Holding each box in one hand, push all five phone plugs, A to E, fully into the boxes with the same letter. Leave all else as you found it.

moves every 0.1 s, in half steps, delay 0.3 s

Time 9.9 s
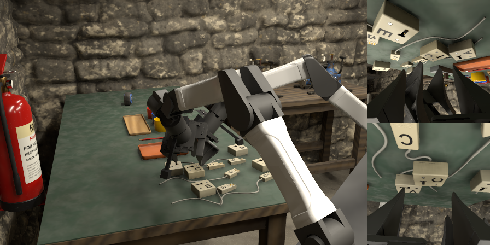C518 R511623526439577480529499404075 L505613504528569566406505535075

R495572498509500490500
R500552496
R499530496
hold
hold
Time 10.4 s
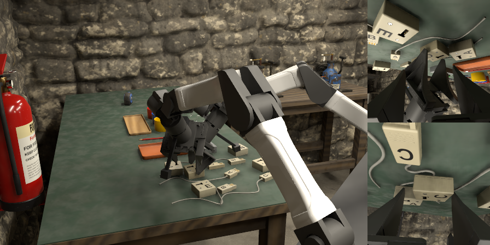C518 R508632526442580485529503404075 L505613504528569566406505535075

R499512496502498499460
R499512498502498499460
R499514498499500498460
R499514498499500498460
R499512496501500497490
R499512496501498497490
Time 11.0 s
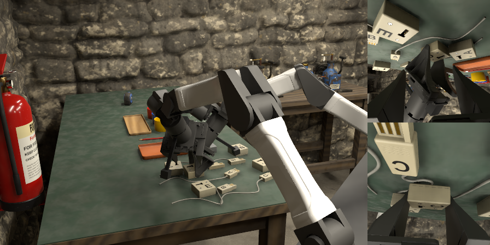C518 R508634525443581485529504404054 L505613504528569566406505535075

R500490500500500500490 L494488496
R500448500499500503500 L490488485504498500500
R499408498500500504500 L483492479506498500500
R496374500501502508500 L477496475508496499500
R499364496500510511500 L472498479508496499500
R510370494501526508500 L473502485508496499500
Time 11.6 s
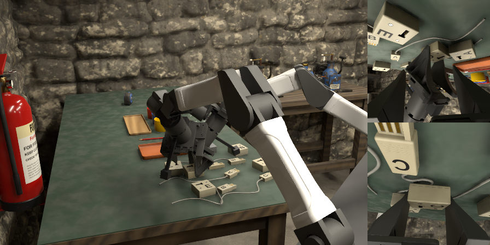C518 R509633526444581485529503404054 L504613503528569566406505534075

R531394486501542502500 L474502493506494500500
R554438472500554494500 L475506503504492500500
R571472461497560488500 L478510509504490499500
R581492455499564487500 L480518514501490497500
R588498450503568490500 L481524518497488497500
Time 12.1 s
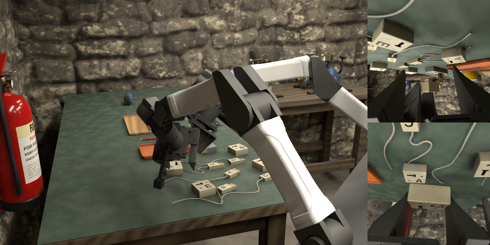C518 R511612525442581492518503402054 L499615499527566570405506531075

R589500448505568496500 L481524523495484498500
R590500445507568502500 L481518529496484501500
R592502444509568505500 L488512535497484503500
R596504445509568507500 L494508539499486503500
R599512446510564509500 L497508540499486503500
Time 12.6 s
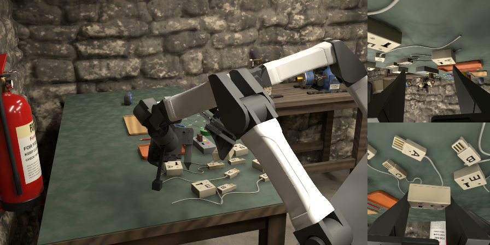C518 R531609514454586523461504408054 L495617502521566572403507522075

R600522448511562511500 L495510541499484503500
R596530455511556511500 L496510538499484503500
R590536462511550513500 L497512536499482503500
R581538470511542513500 L499512537499484503500
R558546479508532510500 L499510537499484503500
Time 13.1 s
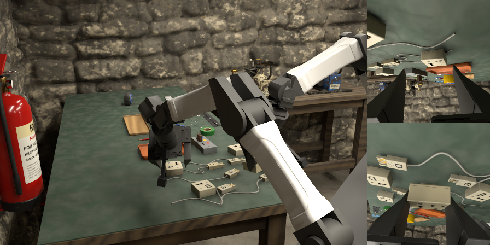C518 R554615500471581550419506442054 L493618510511567573401505510075

R529558491506516504500 L499508537501484504500
R510566498 L501508534501484504500
R504564500 L500508532501486504500
R503544503 L500510528501486502500
R504526505 L500510526501488502500
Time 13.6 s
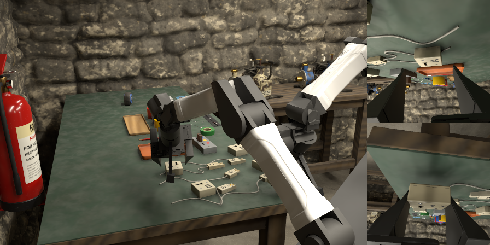C518 R570625493483577562405503470054 L493620517501568573400503498075

R506524504501502497521 L500510522501492502500
hold
hold
hold
hold
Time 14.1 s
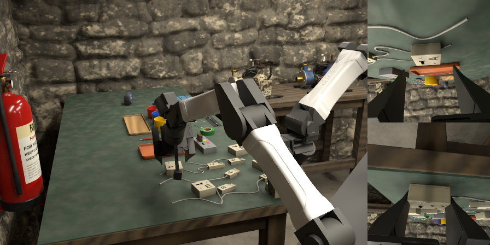C518 R569633492482576563404501471061 L493620522491568573401501486075

hold
R512482497502500495500 L502534533503500503500
R501438491499498498500 L504560552
R485416495497488497500 L505576545500498500500
R465416499491474495500 L505570517
R458432508491460488500 L501544504497498497500
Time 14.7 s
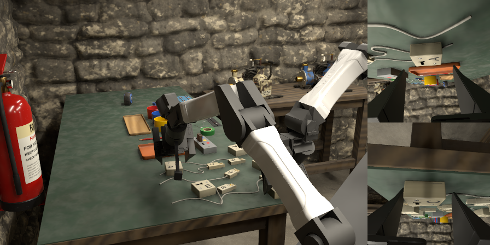C518 R568632492481575563404500471075 L493621524490567573401500486075

R455450522491454482500 L500520504
R456466530491448478500
R455474533490444476500
R456484535490440476500
R456496537492438475500
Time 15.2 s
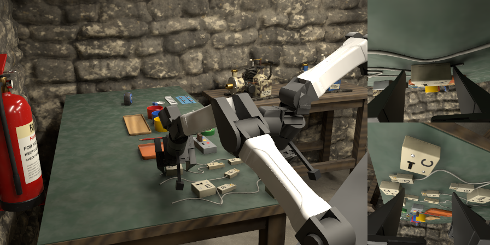C518 R562617494476581553417511445075 L493632530490567573401501486075

R458506540492436475500
R459510542492436475500
R457512545491434478500
R462512545492434480500
R466514546492432480500
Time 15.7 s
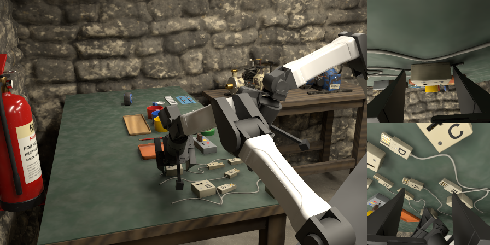C518 R553614503473590533459520411075 L494632530490567573401500486075

R468518543494432479469
R469522540494434479500
R472526537494436481500
R473528530497438482500
R473532524500440483500
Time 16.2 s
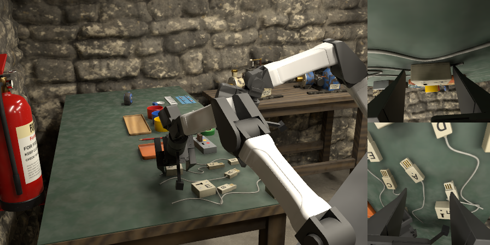C518 R544617513476596513517517403057 L494632530490567573401500486075

R473534519500446485500
R477530513501456487500
R487520510501474491500
hold
hold
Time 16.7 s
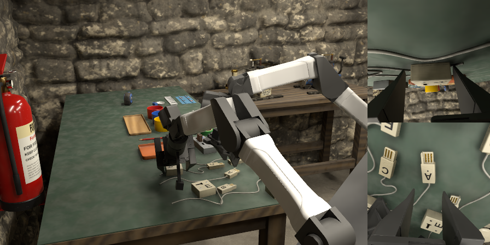C518 R538623519487599502563510423044 L494632530490567573401500486075

hold
L501514502499498498460
L501514502499498498460
L501514502500498500460
R506518500499498496500 L501514502498500501490
R510536503497498493500 L500490500500500500490
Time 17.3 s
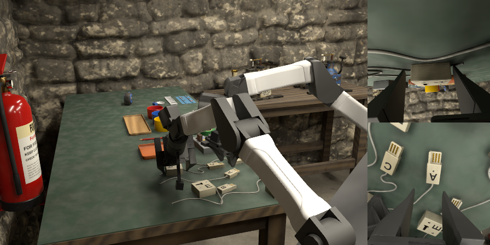C518 R536622520487599502569510428044 L494632530490567573401500486075

R516562507497496488500 L498444501503500501490
R513572506497496488500 L483422490505498502500
R510564503497496493500 L449422469507494502500
R505546502 L430430442507490502500
R505530502499498496500 L432442415504486500500
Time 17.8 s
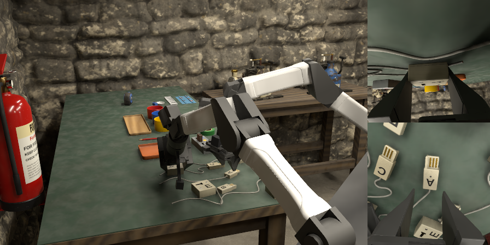C518 R537626520490600501570508429044 L493631529489567573401501485054

R500500500500500500500 L517508517500504500500
L542522557501510502500
hold
R498500501 L539524517
R498500501
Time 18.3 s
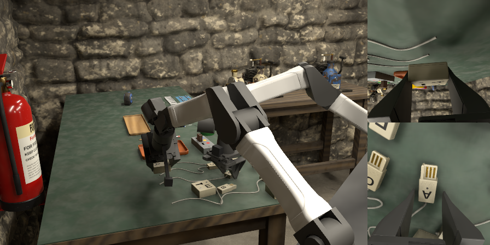C518 R538633520493600501572506430044 L483623517485569571403503477054

R498500501500500500460
R498500501500500500460
R499500503498500501460 L503520497
R499502498498500501500
R500496500 L501516487497498497500
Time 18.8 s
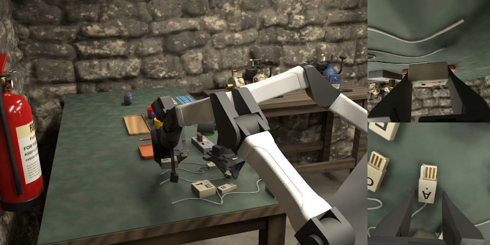C518 R538633520493600501572505430039 L488624526488567573401501483054

R504476500 L493510460494496496500
R504446500500500500500 L486504426491492495500
R500402504500500506500 L473482399494490496500
R491374499505496517500 L466460387500488500500
R494382490510490524500 L460448382503486503500
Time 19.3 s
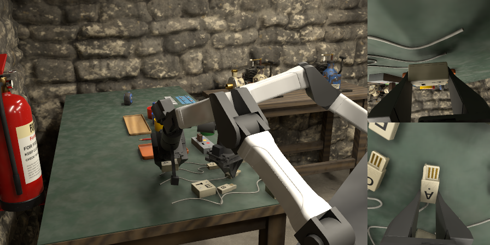C518 R538633520493600500572505430024 L488626524488568572402501482054

R501412480513486523500 L464454383501486504500
R506450467519480520500 L473472384501488502500
R514476458521476522500 L483490382500488500500
R523488454524474523500 L491504390500488500500
R526490457524474527500 L495516412500492500500
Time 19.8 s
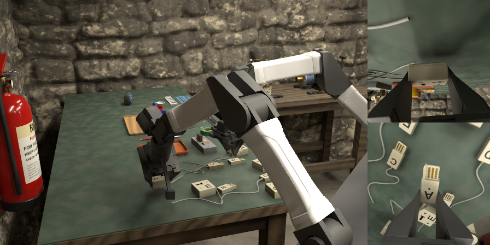C518 R538611518483598505574516434024 L481625494483574565405504470054

R526490457526474533500 L497536449500496500500
R529490459524474534500 L497548482
R531494460524474534500 L497546497
R532496461523474532500 L500544500
R530496467519478527500 L508546493
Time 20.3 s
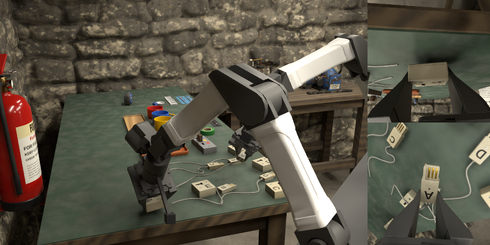C518 R542610509463592515579540454024 L480629471479577561408505462054

R522494474515484522500 L515548488495502493521
R510490487508490516500
R503488497
L511548478
hold
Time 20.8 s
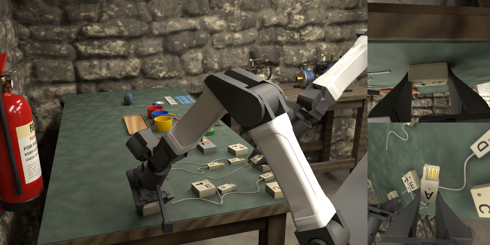C518 R549611499438576520573565480024 L477633472475572564408502462059

hold
R503490501 L511500485493500494500
L512454491495502498500
R504488500 L513432495491512504500
R507488502 L502422506487524516500
R507488502 L495430515482536524500
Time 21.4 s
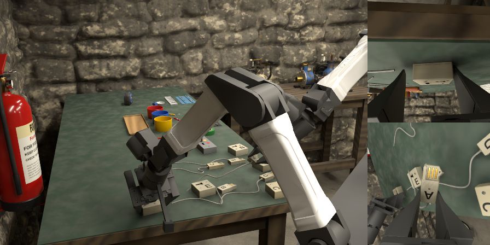C518 R550611498435574519571568482024 L478632473478572565407504464075

R510490503501498502500 L498444518477542529500
R510490503 L501464514470546527500
R509490501 L506480509465550525500
R504488500501498504500 L504496505460550524500
R507488502 L506512500455550522500
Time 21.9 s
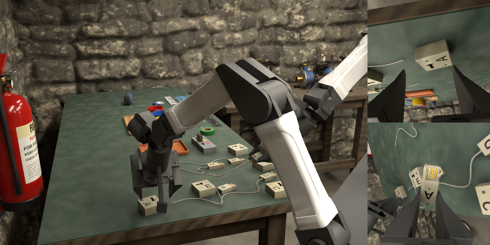C518 R550610498434573519571568482024 L481623472484581557402492484075

R508488503 L506520500454550518500
R506488504 L507518502452552519500
R508488503 L504512505452554519500
R510488503 L502508506454552518500
R510488503 L498508507454552518500
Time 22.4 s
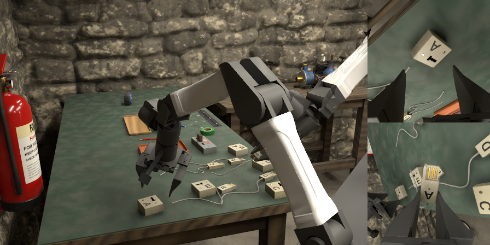C518 R552608499434572519570569483024 L482620473486593534408475530075

R510490503 L499510509451550517500
R510492503 L499512509453548517500
R510492504 L499512509454546514500
R510492503 L497512510459540512500
R510492503 L496512512466534511500
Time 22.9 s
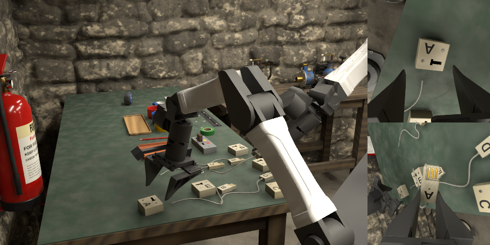C518 R553607499433572519570569483024 L482622474478597504435482574075

L497510508479522506500
L500508504
hold
L501506502496502501500
hold
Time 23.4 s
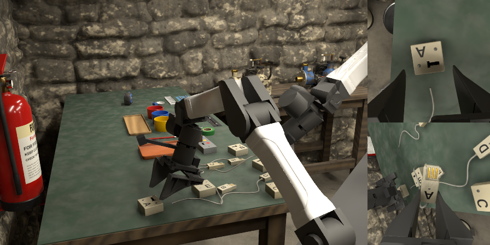C518 R554606500433572519570569483024 L481623475467593484461502592075

hold
L507536495496496501500
L511562489496490506500
L511572489495490504500
L508560493494492502500
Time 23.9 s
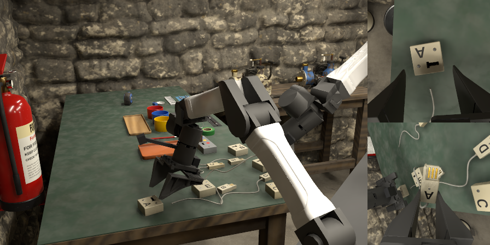C518 R554606500433572519570569483024 L481623476466593484461502592075

L503542497
L503532497
hold
hold
L503524497498498501460
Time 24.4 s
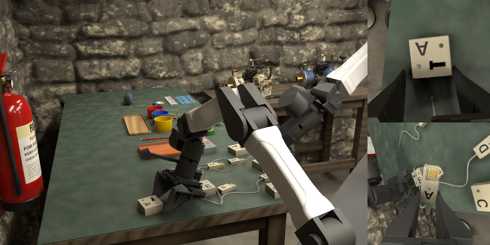C518 R554606500433572519570569483024 L483634475464591480456502590075

L504524499498498501460
L504524494497500499460
L504524494497500497490
R502496499501500502500 L507518495497500497490
R493492488501500508500 L504484499499500496490
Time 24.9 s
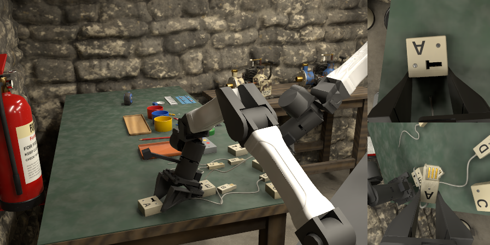C518 R554606500433572519570569483024 L482634475463591481455501589054

R480488476500498517500 L504444499502500495500
R467484461499498524500 L512422504513490489500
R462486453500498526500 L517410506526476483500
R457490446500498528500 L520412507537460479500
R453488441501498530500 L522416502542452475500
R450484438500498532500 L526426500542446470500
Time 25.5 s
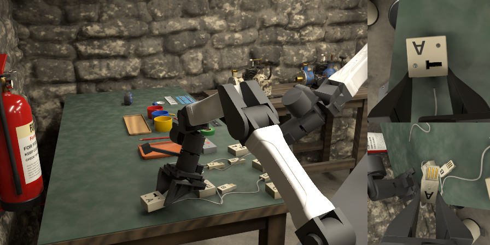C518 R550602494425564517561577483024 L485627474471594481452503587054

R448478434499498535500 L528436500538444466500
R448474433498496538500 L531440503537442462500
R449470430498496538500 L532438505536440460500
R449468432497498536500 L531438507535440458500
R449468430497498536500 L527436509532440457500
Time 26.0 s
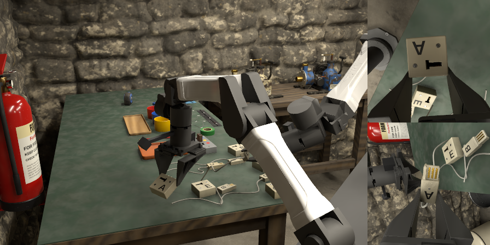C518 R540600482413546516543589483024 L491615474497600501423497563054

R449470432499498535500 L523430510530440456500
R451472436499496535500 L522424511529440454500
R450474440497496536500 L519420514528442452500
R452472444497496536500 L517420515525444449500
R450472449498496538500 L517422515522446446500
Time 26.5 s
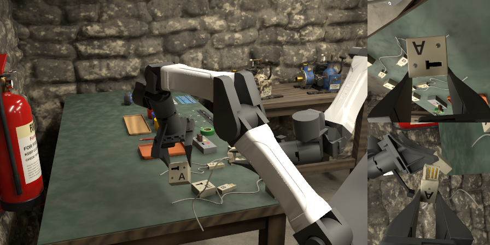C518 R527593464402516512514597482024 L499603476527589535404524515054

R450472455499496535500 L516424513518450443500
R450472466498496533500 L517424510516454442500
R454470477497496531500 L516424507513460441500
R459466488498494529500 L513426506514464443500
R460462507501496523500 L510430504513470445500
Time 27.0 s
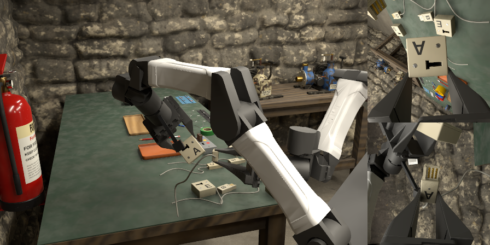C518 R515587453401488509487597480024 L503587480541566564426564481054

R464454534500498517500 L510442503510476449500
R471446552 L506452504509484458500
R483446550 L504460499509490475500
R493440537498498505500 L502464495
R500446522 L503470492
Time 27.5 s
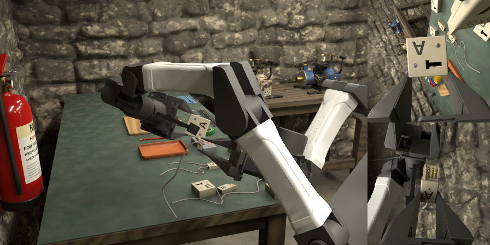C518 R506578454405471507470593478024 L506575482546541579469591472054

L502478495506498500500
R502476506497500503500 L502480495
hold
hold
hold
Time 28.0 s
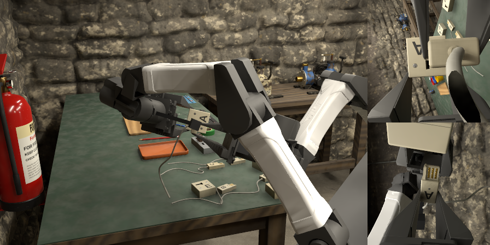C518 R504571460405470507469592478024 L506572481546535581476593473054

hold
hold
hold
hold
hold
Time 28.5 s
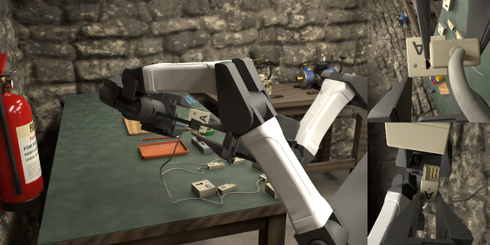C518 R504572460405470507469592478024 L506572481546535581476593473054

hold
hold
hold
hold
hold
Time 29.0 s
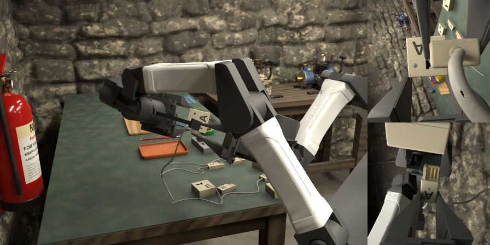C518 R504572460405470507469592478024 L506572481546535581476593473054

R498482516496500501500
R493480531494502500500
R494480533494502500500
R496482527494500500500
hold
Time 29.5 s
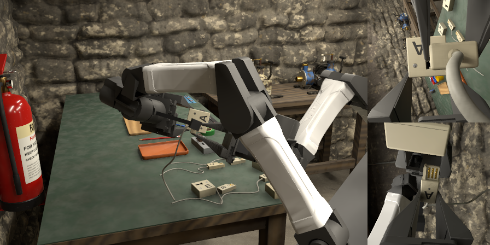C518 R504571462405470507469592477024 L506572481546535581476593473054

R501484508498500501500
hold
hold
hold
L506482493
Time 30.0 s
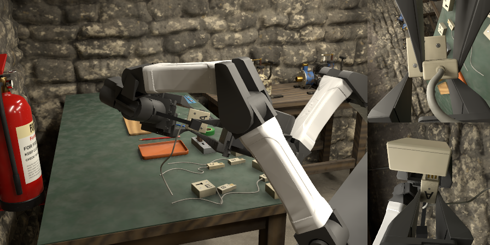C518 R502571465404472509470592475024 L506572481546535581476593473054

L506484489502502499500
L505486485
L501486487
L498488490
hold
hold
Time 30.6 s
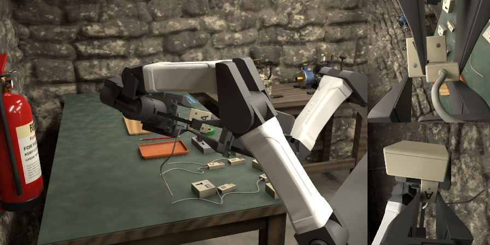C518 R502571465404472508471592475024 L507571480547536581476593473054

hold
R507480506497502503500
R510478503496502506500
R510476504494504507500
R513476506494506507500
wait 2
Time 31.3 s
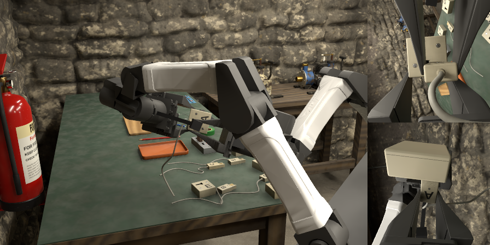C518 R503571464404471507470592474024 L506571479547536581476593473054

hold
hold
R505500528498508501500 L497494493501498497500
R503522561498518494500 L495496487498496494500
R508546613497536486500 L495490476495494487500
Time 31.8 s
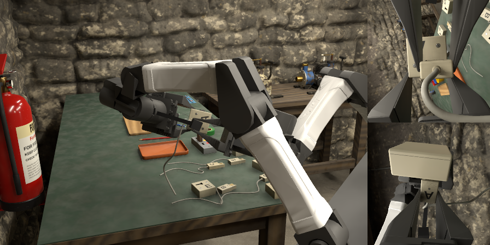C518 R503570464405471509469591474024 L507571479547536581476593473054

R515568679494560481500 L492476462493490483500
R529586736492582473500 L492462452494488479500
R542600785489602468500 L489452444495486476500
R545602792489606468500 L488450442494484474500
R547600787490606470500
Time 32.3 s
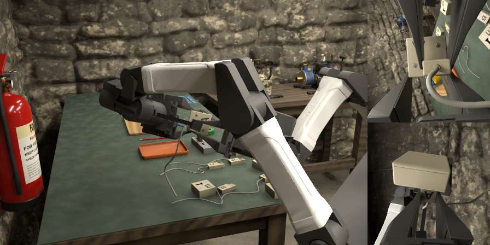C518 R503573469405473512470592475024 L507572478547537580478593470054

hold
R545594771491600471500 L488454449
R527568704494574479500 L489466461495488481500
R510538629496544489500 L488478475499492487500
R501514566498520494500 L489490487502494493500
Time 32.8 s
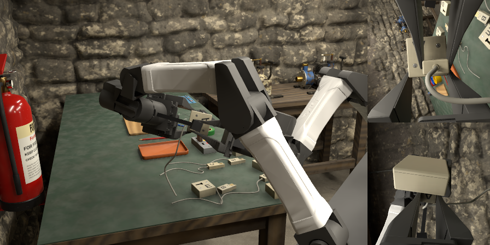C518 R503574470405474514471592475024 L507572478547537580477593471054

R499494513500500500500 L490500497501498497500
R502482478501492504500 L497506503500500500500
R507474452500486506500 L500508506500502500500
R509472451500486506500 L501510508
hold
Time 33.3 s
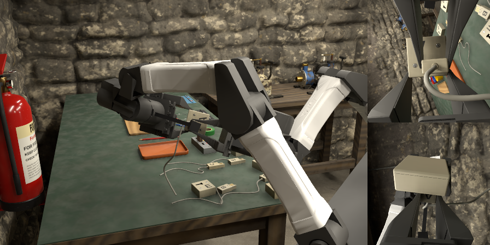C518 R502572469404471507470592474024 L505572478546536581475593473054

R505474459
hold
R505476464500488506512
R503482480500494504500 L497508503
R501490497501500502500 L498506501499500498500
R502492506500502500500
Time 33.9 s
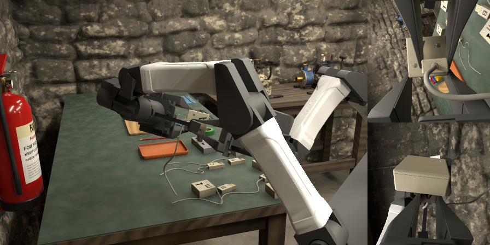C518 R503572467404471506470592474024 L505572479546536581475593473054

R503492503
R512496497
R525498492 L498508501497500497500
R542498486 L489512504493496494500
R554492483497502503538 L482518509487492490500
R553492498484504502500 L475522512484486487500
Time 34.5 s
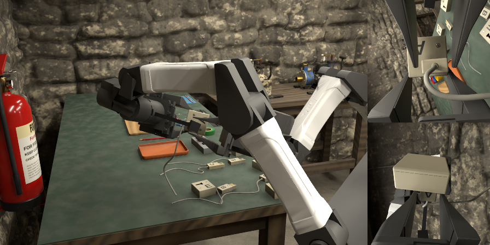C518 R503572467404471506471592474036 L505572479546536581475593473054

R549494519467510498500 L470524510481484486500
R541498540453514495500 L467526509481482486500
R534504553447516495500 L465528505478480483500
R530512559444518494500 L465530503477478481500
R527518569441520491500 L465532503476476482500
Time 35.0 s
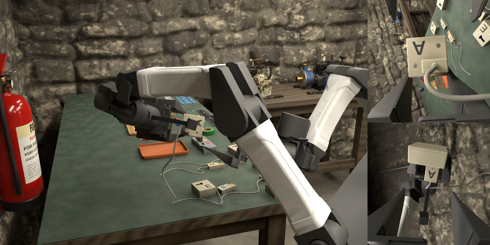C518 R512576465404474509472591469073 L502575480544540581483592464054

R525520580439524492500 L467532502476476482500
R525520585438526495500 L468530500476476482500
R525522585437526497500 L468532500476476482500
R526524582437526499500 L468534500476476482500
R526526582437528499500 L470532499476474482500
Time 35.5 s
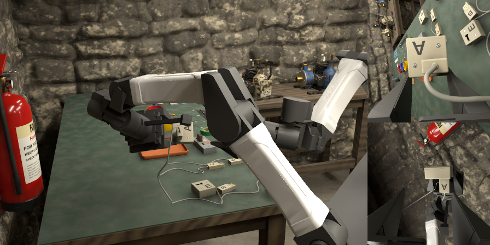C518 R519580478406489532470570435074 L495582481536550579502584446054

R528528581440528500500 L471532497476474482500
R528528581440530500500 L471532497476474482500
R525526578441530502500 L471536497476474482500
R525524578439530503500 L472536494476472482500
R524520577439530505500 L472532494477472481500
